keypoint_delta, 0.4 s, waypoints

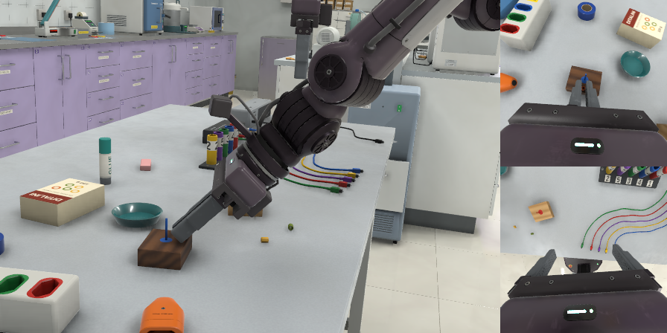R 97 91 1018, 0 100 0, 11 0 99, 110. L -71 272 676, -71 71 -2, -3 0 100, 8. Camera 313, 1 26 96, 100 -5 0

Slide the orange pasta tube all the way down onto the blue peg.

R500500500500500500500500500 L501491500500500496500499505
